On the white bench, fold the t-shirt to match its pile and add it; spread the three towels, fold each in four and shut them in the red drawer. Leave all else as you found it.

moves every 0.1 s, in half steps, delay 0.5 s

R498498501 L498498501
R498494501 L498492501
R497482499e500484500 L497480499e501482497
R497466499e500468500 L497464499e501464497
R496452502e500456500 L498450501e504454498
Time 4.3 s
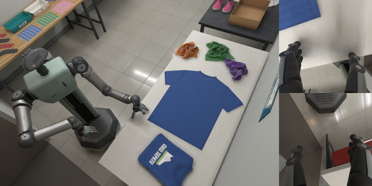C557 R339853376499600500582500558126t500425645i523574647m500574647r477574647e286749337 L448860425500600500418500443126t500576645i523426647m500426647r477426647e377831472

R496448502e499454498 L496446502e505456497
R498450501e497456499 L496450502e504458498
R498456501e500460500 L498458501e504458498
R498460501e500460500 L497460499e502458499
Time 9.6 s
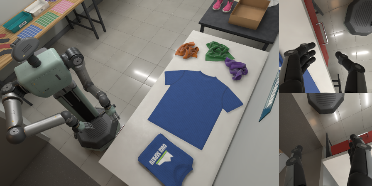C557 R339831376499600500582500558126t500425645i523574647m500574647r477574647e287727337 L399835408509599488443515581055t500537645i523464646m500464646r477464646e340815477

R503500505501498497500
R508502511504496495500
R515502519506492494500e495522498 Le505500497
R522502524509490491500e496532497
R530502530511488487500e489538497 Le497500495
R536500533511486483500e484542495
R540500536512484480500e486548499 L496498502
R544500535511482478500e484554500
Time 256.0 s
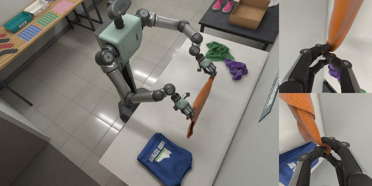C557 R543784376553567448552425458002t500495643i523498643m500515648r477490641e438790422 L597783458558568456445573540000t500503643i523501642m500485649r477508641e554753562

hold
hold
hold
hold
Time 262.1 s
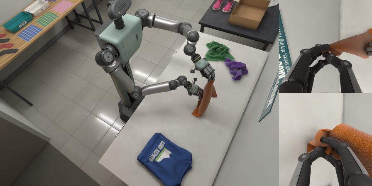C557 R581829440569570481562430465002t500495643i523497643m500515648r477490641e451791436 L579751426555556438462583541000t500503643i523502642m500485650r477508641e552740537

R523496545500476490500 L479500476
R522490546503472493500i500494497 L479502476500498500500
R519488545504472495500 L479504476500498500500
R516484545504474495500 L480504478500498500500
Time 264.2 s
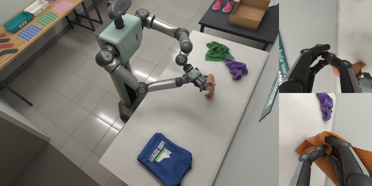C557 R598822466584552516554416490001t500496642i523504646m500515648r477490641e462784439 L567757412555558440460581542000t500502642i523503642m500485650r477510640e546741523

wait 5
R483506514496504508500e503498501 L493488500496502498500
R467506515495508511500 L496488505
R457504515495512511500 L498490511496502498500
R455502512496514512500 L500492514496502498500
R452498508496516512500 L502494518495500496500r500499500e511500524
R450496505496516512500 L506496520t500483490
R445494501496518512500 L509498523496500498500
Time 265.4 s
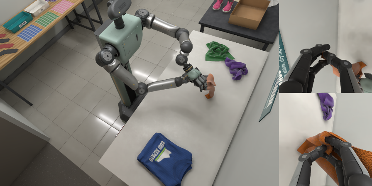C557 R594822467583555511556418488001t500496642i523503646m500515648r477490641e460785438 L568756413556557440460582541000t500502642i523503642m500485650r477510640e546742525

R440492497496520512500 L509500528496500498500
R436490495496522512500 L510502529498500497500m500525489
R434488492497522514500 L510502529498500497500i500501500
R431486491497522514500 L510502532496500498500
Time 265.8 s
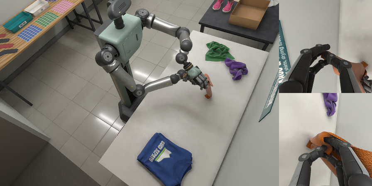C557 R585822468579561502560422483002t500496643i523501645m500515648r477490641e454790438 L569756416557554438462584539000t500501642i523503642m500484650r477509640e548742529

R432486489497522514500 L511502534496500498500
R425486486499522513500 L512504538498498497500
R423482483498520511500 L512504538498498497500
R414476481498518508500 L509508542499498498500r500501500
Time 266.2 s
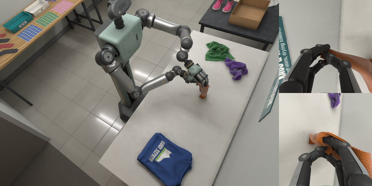C557 R570820467572568488564428474001t500496643i523498644m500515648r477490641e448794437 L572756423558551437463586536000t500500642i523503642m500484650r477509640e551745536

R407470477498516508500 L510510546499498498500e507506546
R400464471500516510500 L508514550499496498500e507508549
R398460468498516508500 L508516555501496497500m500526489e507512553
R401458466498514508500 L505520557501496497500e507510556
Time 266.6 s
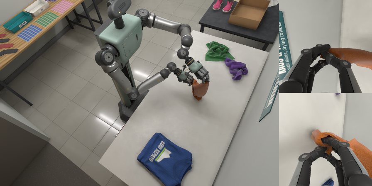C557 R554817464564574477566433465001t500496642i523497643m500515648r477490641e442797436 L576757431560549436465587534000t500500642i523503642m500484650r477509640e553747544

R405456461498514508500 L502522557
R416458456501516509500 L500522556499498498500
R428460452500516507500e471512515 L497522556499496498500
R443466452497512507500 L493524553499496498500
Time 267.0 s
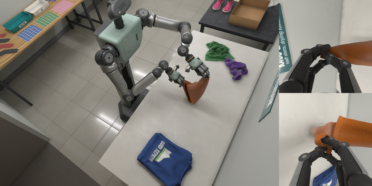C557 R536811459557577472565436459001t500496642i523497643m500515648r477490641e430801435 L578760441562548438465588533000t500500642i523503642m500484650r477510641e554750555

R454468447497508507500 L489524551499494498500
R464472447 L485524549499494498500
R467474448 L481526550500494500500
R469476451 L475528551500492500500
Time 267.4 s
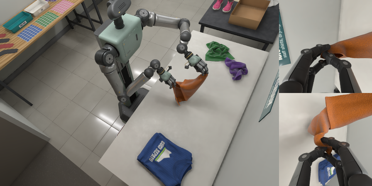C557 R518802450550580467564440452001t500496642i523497643m500515648r477490641e421804437 L578766453564547439466588532000t500500642i523503642m500484650r477510640e554752568

R471476454497500499500 L472528551500492500500
R476478454 L468528553500494500500e488504535
R481480455498500501500 L467528551500494500500e489502537
R483482458 L468528549500494500500e487506533
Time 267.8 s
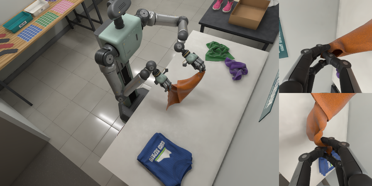C557 R509795437547581465564441451001t500496642i523497643m500515648r477490641e416806440 L575772465567546442465589529000t500500642i523503642m500484650r477510640e553755579

R487482460 L467530547500494500500e485508532
R490484461 L466528545502494499500e490500531
R493484461498500501500 L463526542502494499500e498480528
R496486462 L464524539500494500500e508460519
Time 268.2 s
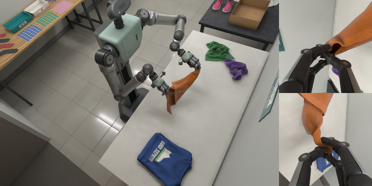C557 R505791428547581464565441452001t500496642i523497643m500515648r477490641e414807442 L569779476570545445464589527000t500500642i523503642m500484651r477510640e550757587

R497490468497500499500 L470520535e512460507
R498494479 L483512521500498500500e508476502
L495504506
hold
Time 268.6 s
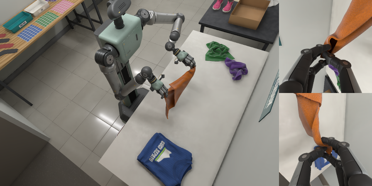C557 R504788419546581464565441452001t500496642i523497643m500515648r477490641e416808444 L562785486573545448463589526000t500500642i523503642m500483651r477510640e548756594

hold
hold
hold
hold
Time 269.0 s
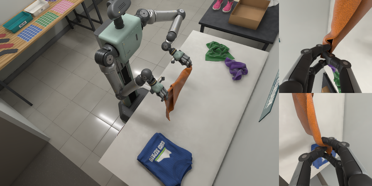C557 R504787415547580463565441453001t500496642i523497643m500515648r477490641e417808444 L559788489573545449462589525000t500500642i523503642m500483651r477510640e550750595

hold
hold
hold
hold
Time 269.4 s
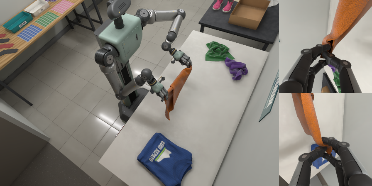C557 R504787415547580463565441453001t500496642i523497643m500515648r477490641e417808444 L559788490573545449462589525000t500500642i523503642m500483651r477510640e550750595

hold
hold
hold
hold
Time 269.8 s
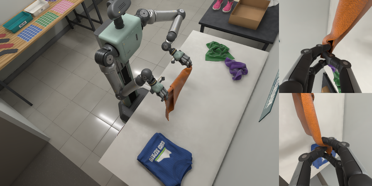C557 R504787415547580463565441453001t500496642i523497643m500515648r477490641e417808444 L559788489573545449462589525000t500500642i523503642m500483651r477510640e550750595

hold
hold
hold
hold
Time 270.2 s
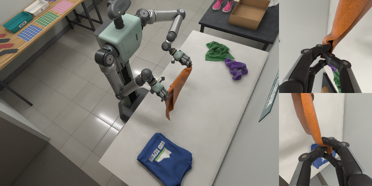C557 R504787415547580463565441453001t500496642i523497643m500515648r477490641e417808444 L559788489573545449462589525000t500500642i523503642m500483651r477510640e550750595

hold
hold
hold
hold
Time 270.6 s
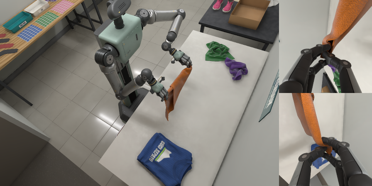C557 R504787415547580463565441453001t500496642i523497643m500515648r477490641e417808444 L559788489573545449462589525000t500500642i523503642m500483651r477510640e550750595

hold
hold
hold
hold
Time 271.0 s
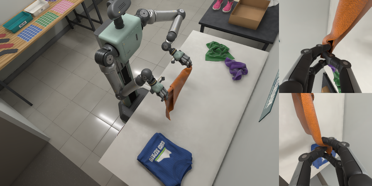C557 R504787415547580463565441453001t500496642i523497643m500515648r477490641e417808444 L559788489573545449462589525000t500500642i523503642m500483651r477510640e550750595

hold
hold
hold
hold
